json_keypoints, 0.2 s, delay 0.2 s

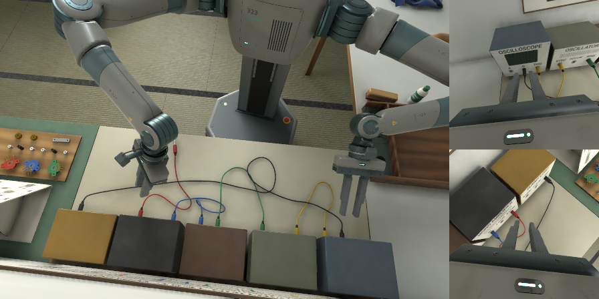R 720 -223 131, 36 -26 -89, -68 -73 -7, 28. L 597 390 112, 80 16 -57, 19 -98 0, 28. Camera 865 76 925, -39 -12 -91, -30 95 1
{"right": {"points": [676.1, -191.5, 238.5, 736.1, -205.7, 132.9, 703.5, -240.3, 129.8]}, "left": {"points": [500.7, 371.3, 180.2, 601.8, 367.0, 111.4, 592.7, 413.7, 111.6]}}

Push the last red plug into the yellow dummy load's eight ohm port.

{"right": {"points": [677.2, -161.2, 259.0, 709.3, -206.6, 150.0, 662.9, -217.3, 151.2]}, "left": {"points": [500.6, 371.9, 180.1, 601.7, 367.4, 111.3, 592.7, 414.2, 111.4]}}
